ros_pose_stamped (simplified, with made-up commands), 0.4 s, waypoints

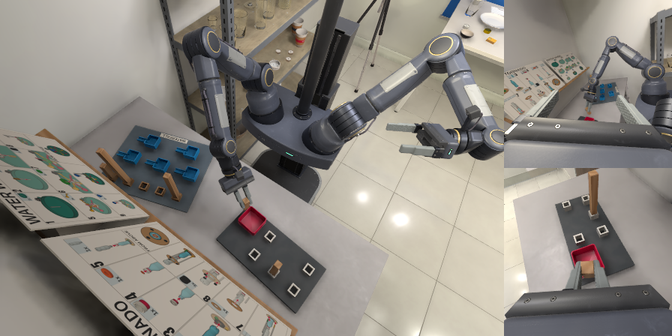R 498 47 141, 25 60 -76, 92 -40 -1, 20. L 233 350 474, 44 -89 -7, -84 -39 -39, 110. Base. Camera 823 249 1021, -45 -26 -86, -56 83 4
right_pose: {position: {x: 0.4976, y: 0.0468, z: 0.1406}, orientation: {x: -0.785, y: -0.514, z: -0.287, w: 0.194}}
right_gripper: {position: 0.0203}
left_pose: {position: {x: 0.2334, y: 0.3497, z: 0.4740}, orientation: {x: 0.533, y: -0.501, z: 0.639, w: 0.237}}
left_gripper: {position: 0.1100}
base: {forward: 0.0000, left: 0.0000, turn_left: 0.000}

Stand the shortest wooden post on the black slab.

right_pose: {position: {x: 0.5132, y: 0.1607, z: 0.1142}, orientation: {x: -0.721, y: -0.600, z: -0.264, w: 0.226}}
right_gripper: {position: 0.0000}
left_pose: {position: {x: 0.2334, y: 0.3503, z: 0.4742}, orientation: {x: 0.533, y: -0.501, z: 0.640, w: 0.237}}
base: {forward: 0.0000, left: 0.0001, turn_left: 0.000}
